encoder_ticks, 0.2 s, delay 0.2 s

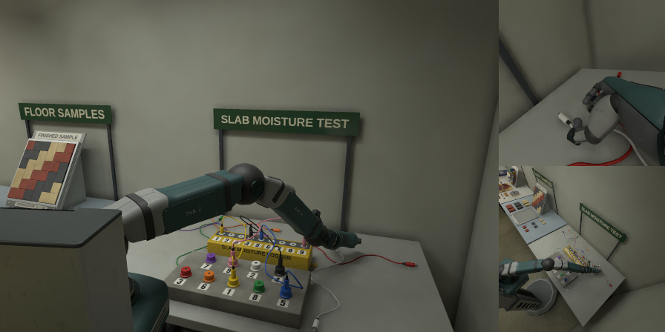R joints 45 76 57 -15 65, 672 -553 33, 79 -1 -62, -1 -100 1, 20, tips 17 22 106, 17 72 107, 7 43 74. Torso joints 691. Base. Camera -420 -315 597, 96 9 -25, 9 -100 0
2556,2918,2700,1883,2783,20,17,22,106,17,72,107,7,43,74,691,0,0,2048

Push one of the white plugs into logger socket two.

2547,2953,2633,1914,2783,20,17,22,106,17,72,107,7,43,74,692,0,0,2048
